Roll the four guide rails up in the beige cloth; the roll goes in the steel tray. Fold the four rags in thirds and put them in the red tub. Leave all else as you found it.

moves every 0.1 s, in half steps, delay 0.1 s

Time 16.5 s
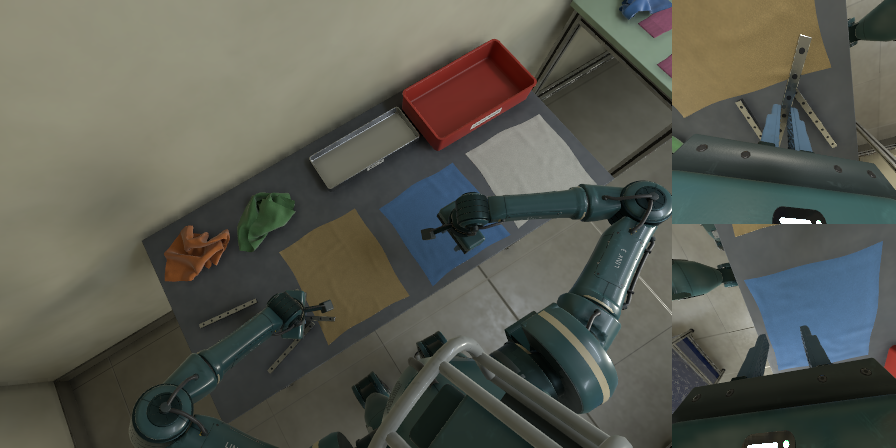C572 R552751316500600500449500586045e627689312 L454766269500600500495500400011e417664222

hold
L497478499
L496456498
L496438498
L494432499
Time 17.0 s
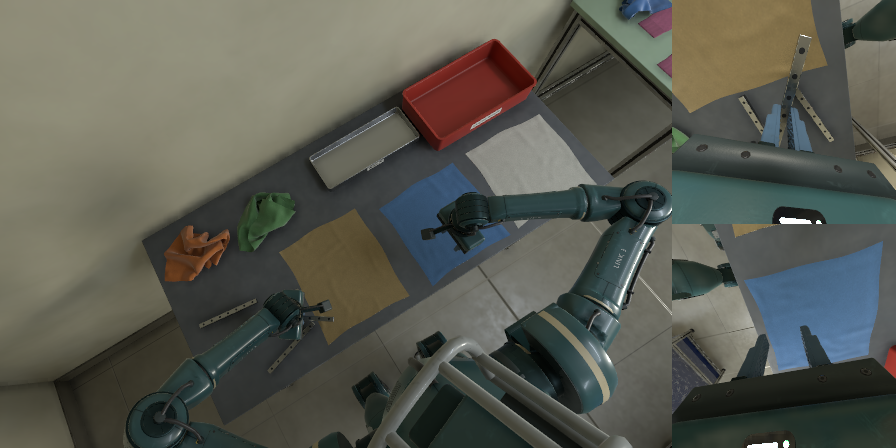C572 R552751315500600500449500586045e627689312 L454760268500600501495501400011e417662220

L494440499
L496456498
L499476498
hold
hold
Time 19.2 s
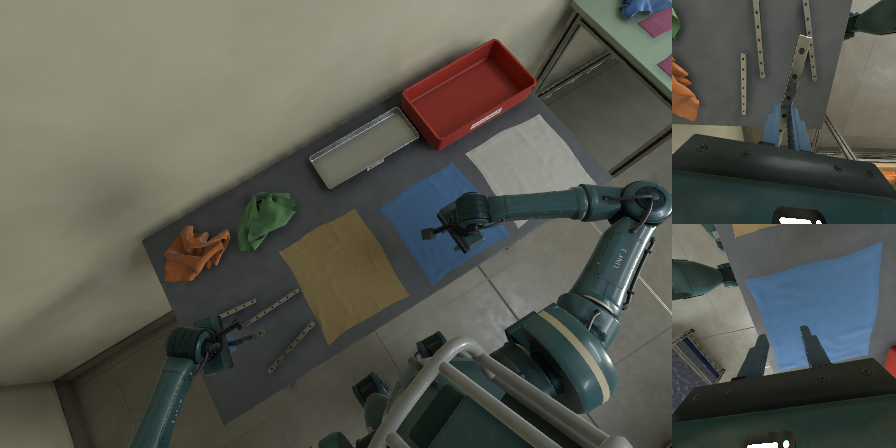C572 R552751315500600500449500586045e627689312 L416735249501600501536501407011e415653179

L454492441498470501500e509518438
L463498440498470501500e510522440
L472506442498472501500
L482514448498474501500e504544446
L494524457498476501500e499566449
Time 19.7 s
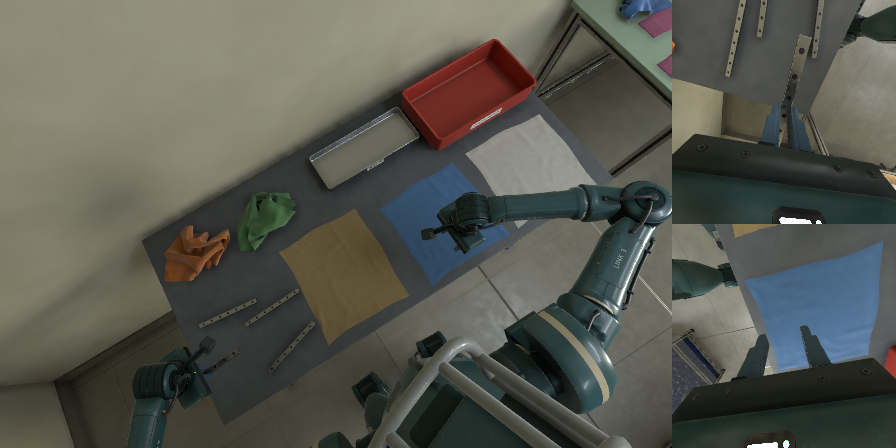C572 R552751315500600500449500586045e627689312 L405733234501600501559501420011e417659162

L505532471498482501500e494590457
L513532487498488501500e492596472
L518526498e493584488
L519522505500496500500e493562500
L523522511500498500500
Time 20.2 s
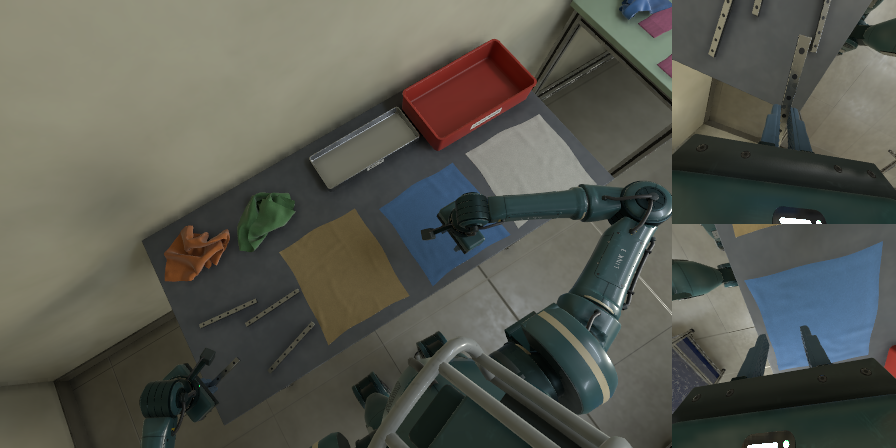C572 R552751315500600500449500586045e627689312 L406741227500600500570500429011e416680153

L528522518500502500500
L532522525500504500500e489548523
L535520530500508500500e488540531
L537514538500510500500e486534534
L540514539500512500500e486528542
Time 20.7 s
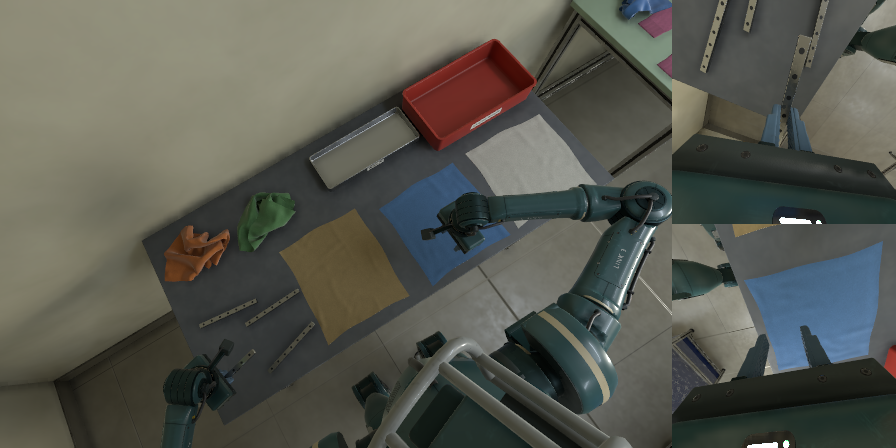C572 R552751315500600500449500586045e627689312 L413747233500600500569500428011e414693157

L540508541500514500500e485520544
L540504541502516499500e488520550
L540500541502516499500e488512550
L539498540500516500500e487504548
L535494537500518500500e489498551
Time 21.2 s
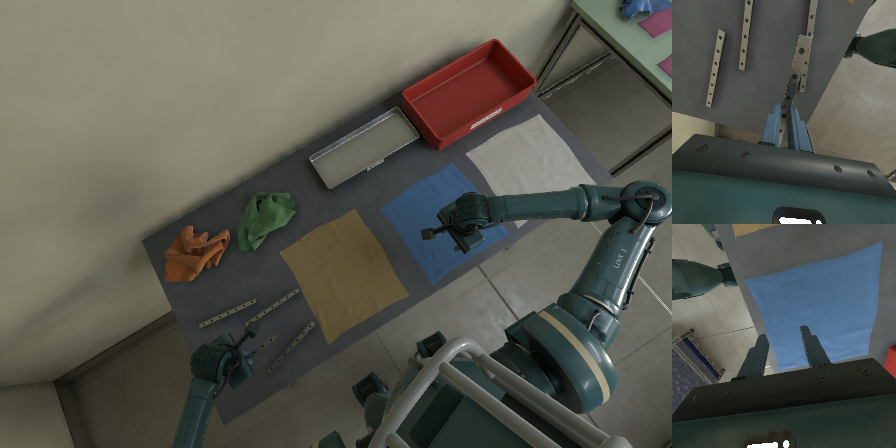C572 R552751315500600500449500586045e627689312 L424749243500600500559500419011e410699170

L530492533500518500500e492494547
L528490530500516500500e492490540
L524490528502516499500e495490538
L522490524502514499500e497490533
L517490520500512500500e496486528
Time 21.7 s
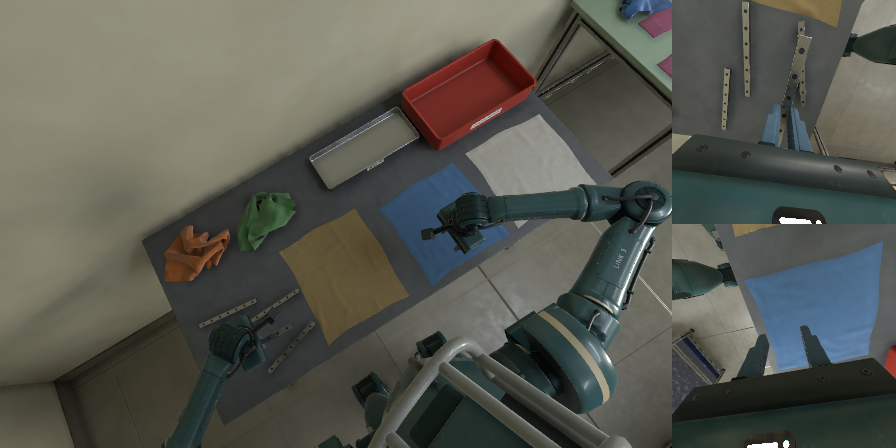C572 R552751315500600500449500586045e627689312 L432747252500600500546500411011e408697181

L515490517500510500500e497484525
L511490514500510500500e497486518
L509492511500508500500e499488517
L505492509e499490514
L503496505500502500500e499492506
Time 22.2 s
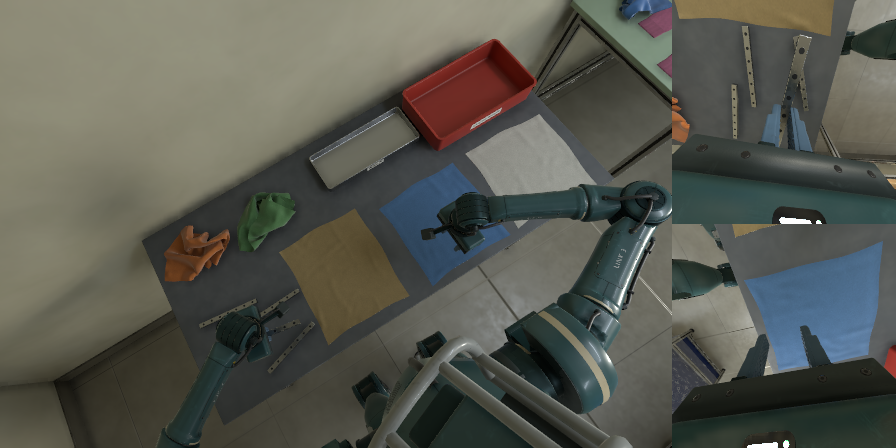C572 R552751315500600500449500586045e627689312 L435745256500600500537500407011e407694187

Le500496504
hold
L500498500
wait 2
L514504508
L528510515500498500500
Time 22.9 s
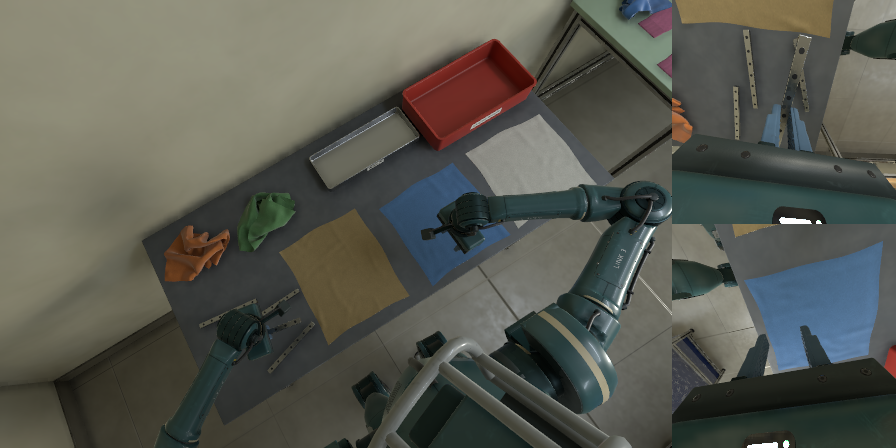C572 R552751315500600500449500586045e627689312 L436745257500600500536500407011e407693188

L542514523500496500500
L550518528500494500500
L559522534500494500500
L563526537502492499500
L571530539502492499500
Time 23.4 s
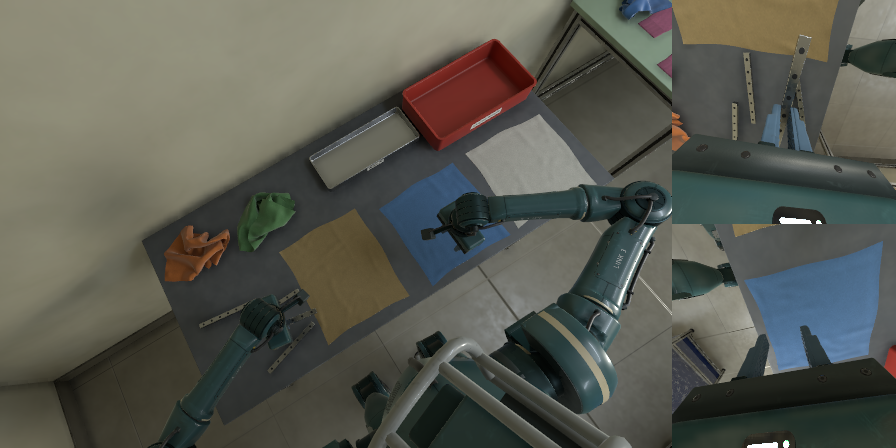C572 R552751315500600500449500586045e627689312 L447749264500600500540500408011e408696200

L571532539500492500500
L569532540500492500500
L568532538501494497500
L564532536502494499500
L559534534500494500500
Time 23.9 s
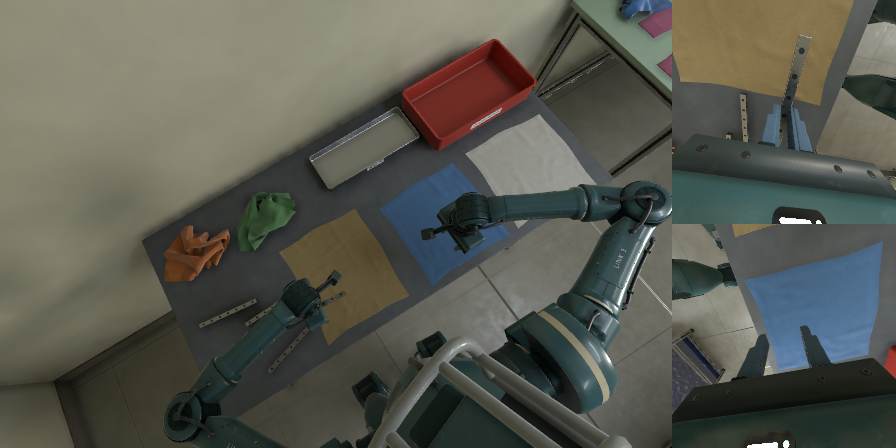C572 R552751316500600500449500586045e627689312 L465758274500600500546500411011e414703219

L556536534500496500500
L555538532502496499500
L556542529502496499500
L551544530
L541542524500498500500
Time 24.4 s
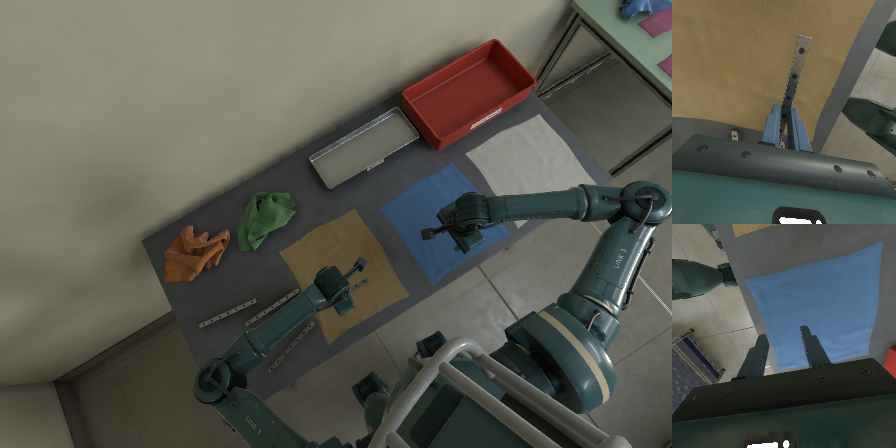C572 R552751315500600500449500586045e627689312 L480768283500600500550500414011e424711233

L529534517
L517530508
L507526503
L501522502
L501520502
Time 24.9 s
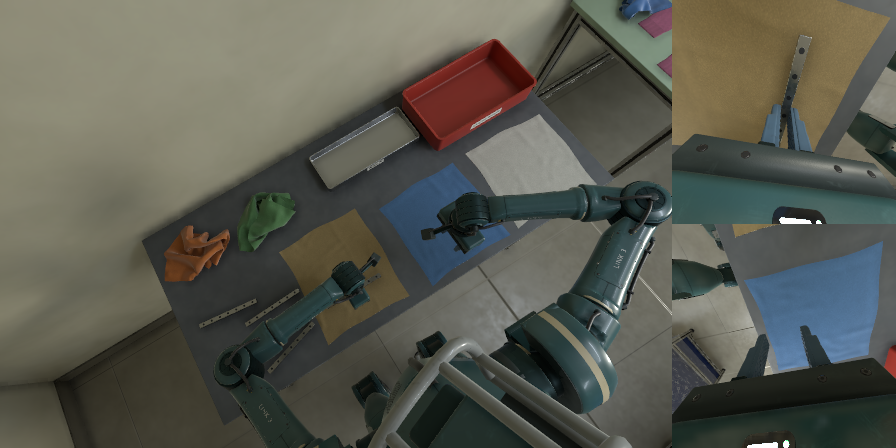C572 R552751315500600500449500586045e627689312 L486778287500600500551500414011e431716238

L502516499
L500510500
hold
L500500500
hold
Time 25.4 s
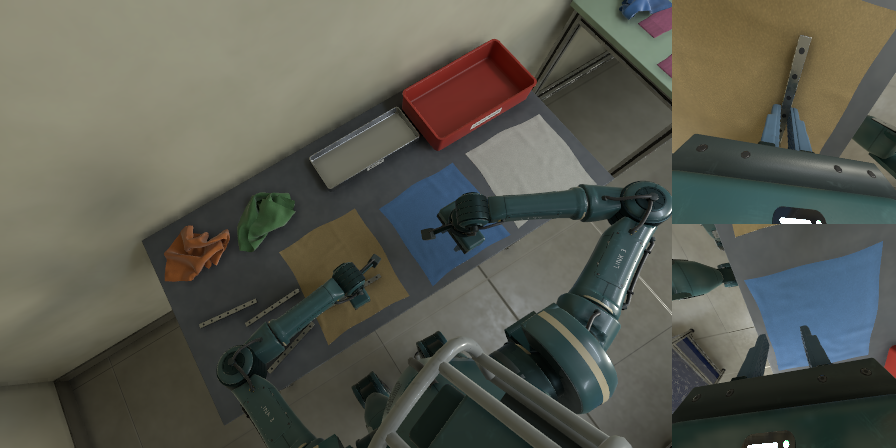C572 R552751315500600500449500586045e627689312 L487781287500600500551500414011e432718238

hold
L500500500
L500502500
L500504500
hold
L500502500
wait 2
L500502500500500500510
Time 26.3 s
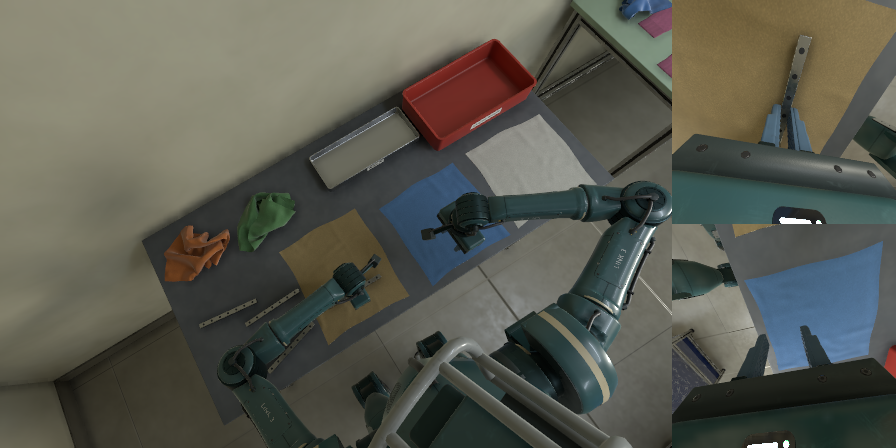C572 R552751315500600500449500586045e627689312 L487782287500600500551500414011e432718238

L500500500500500500508
hold
L500496500
L500490500
L499484498500498500504
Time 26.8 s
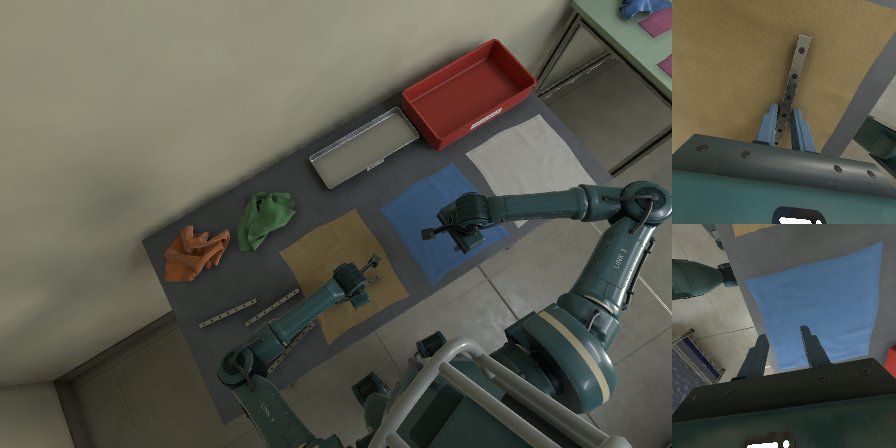C572 R552751315500600500449500586045e627689312 L487781287500600500551500414019e432718238

L495474496
L491466494500498500503
L490464492
L488468491500498500500
L478476483500496500500
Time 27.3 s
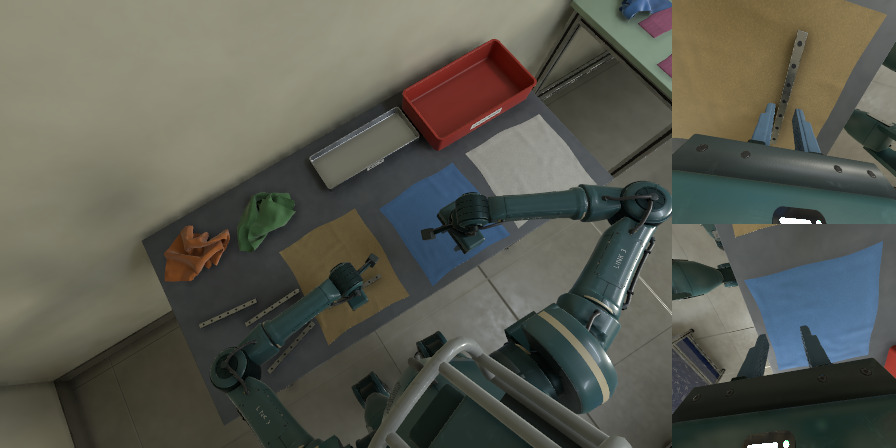C572 R552751315500600500449500586045e627689312 L485774286500600500552500415026e429715237

L466484472500494500503
L450490458500490500500
L433492445500486500500
L422494435499486498500
L417494429497486499503
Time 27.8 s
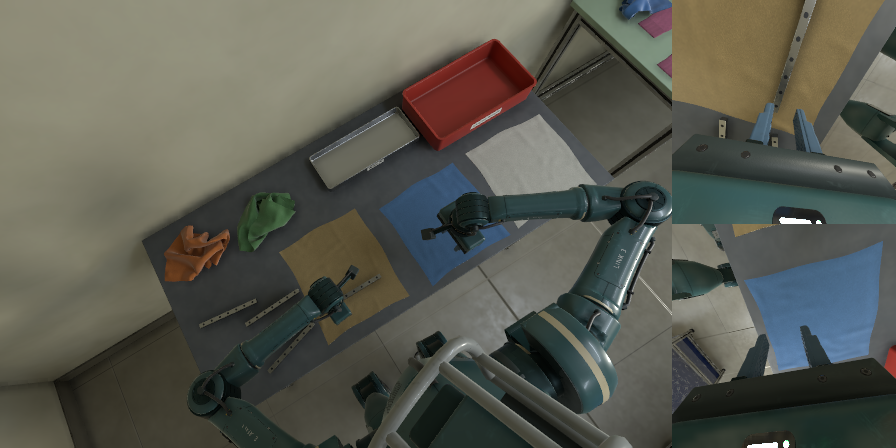C572 R552751315500600500449500586045e627689312 L472770275500600501560501420029e420711226

L417496429498484501500e454472399
L420496432498484501500
L431496441500488500500
L445498452500490500500
L460504466498492501500
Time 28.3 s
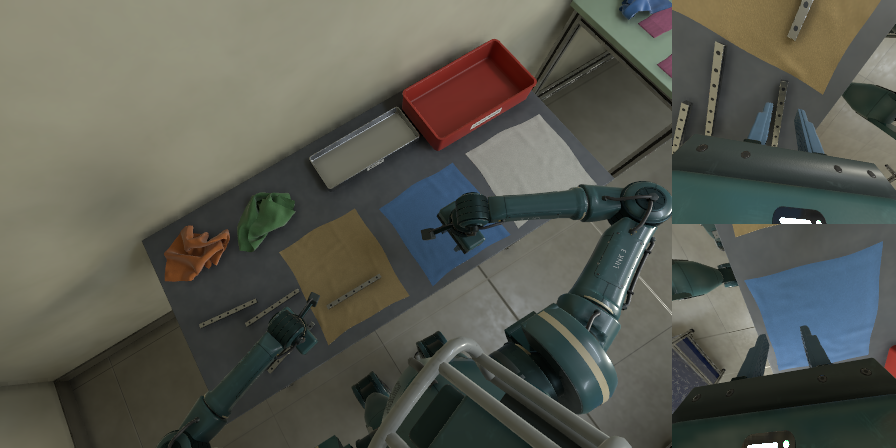C572 R552751315500600500449500586045e627689312 L453769258500600501569500428032e409705200

L471508476498494501503
L477516481
L480520482500496500500
L483522484
L488518488500498500500
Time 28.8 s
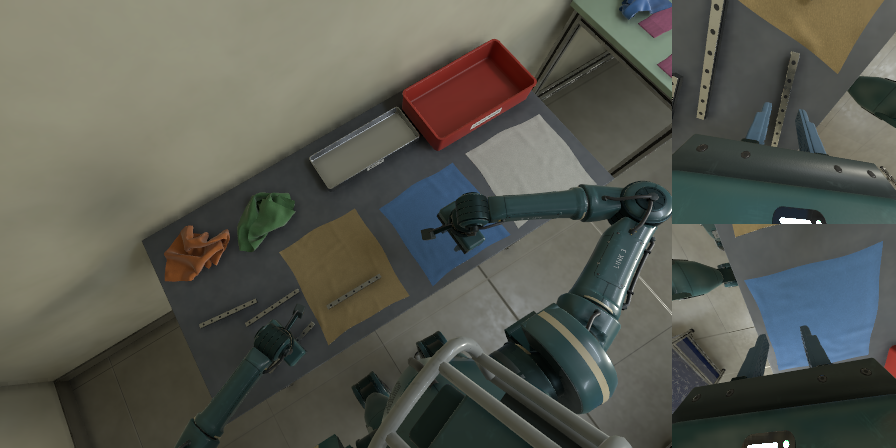C572 R552751315500600500449500586045e627689312 L445772252500600500573500431035e408704189

L493512493
L496506498
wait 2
L500500500
hold
L500502500500498500496
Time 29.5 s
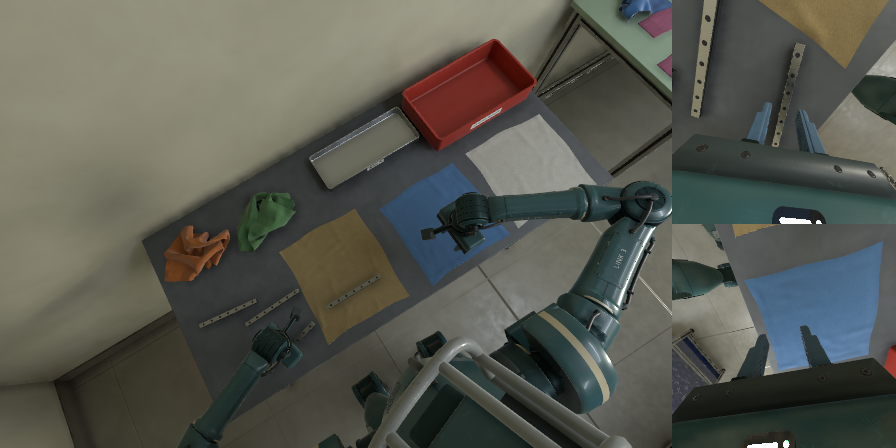C572 R552751315500600500449500586045e627689312 L444775251500600500573500432035e408704187

L499508498
L501518497500500500495
L500524496
L500526496500500500497
L498522497
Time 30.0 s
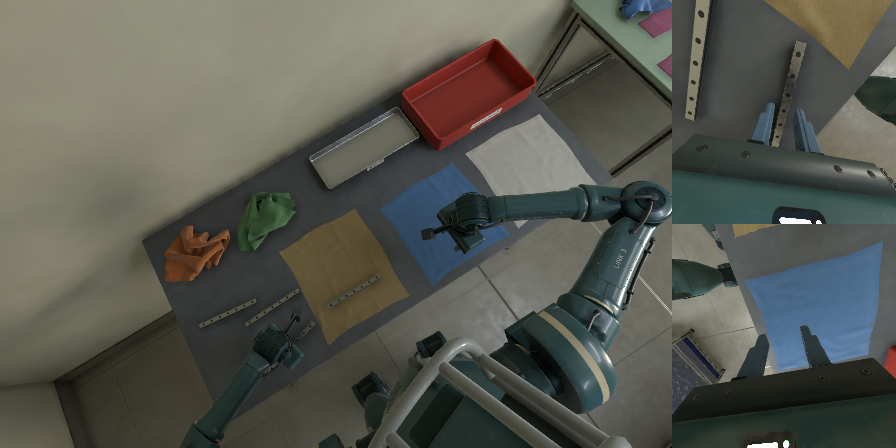C572 R552751315500600500449500586045e627689312 L444778250500600500573500432027e409705187

L499516498
L500508500
hold
L500500500
L500500500500498500476
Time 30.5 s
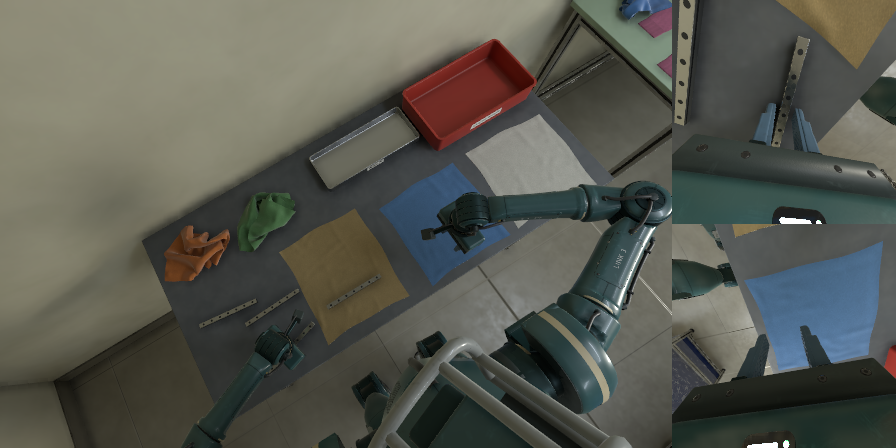C572 R552751315500600500449500586045e627689312 L444781250500600500573500432024e409706187

hold
L500500500500500500500
hold
hold
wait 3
L501488502
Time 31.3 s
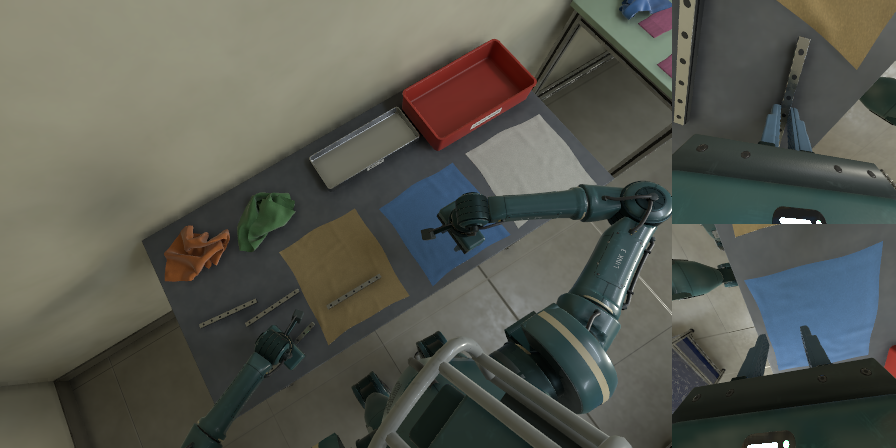C572 R552751315500600500449500586045e627689312 L444781250500600500574500432011e409706187

L501476502
L503466505
L507462507500502500500
L509466511
L518474517500504500500
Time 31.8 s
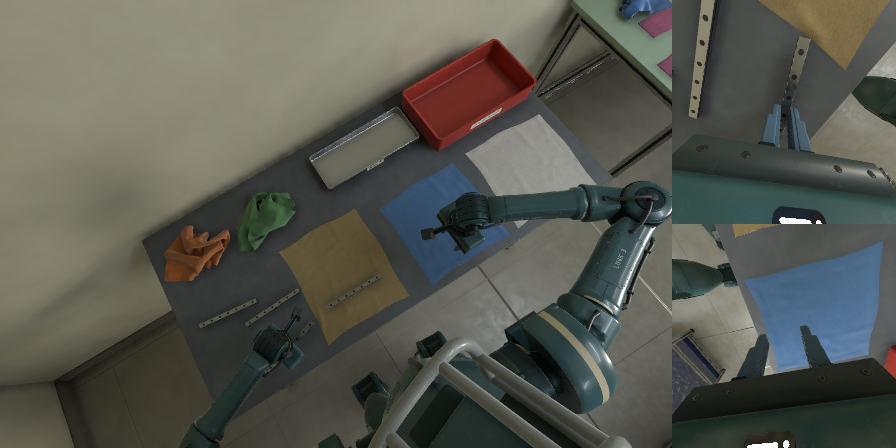C572 R552751315500600500449500586045e627689312 L445774251500600500573500432011e409705187

L532480532500508500500e502500548
L548482551500512500500
L560484564500514500500
L570486572500516500500
L572490571500516500500
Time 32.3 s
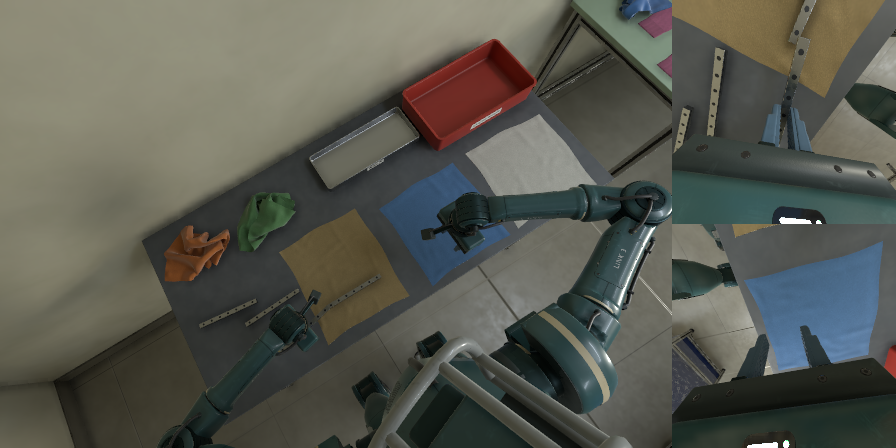C572 R552751315500600500449500586045e627689312 L456770263500600500567500425011e410706201

L570494567502514499500
L563500560502512499500
L561504557502512499500
L561510557500512500500
L560516555500510500500
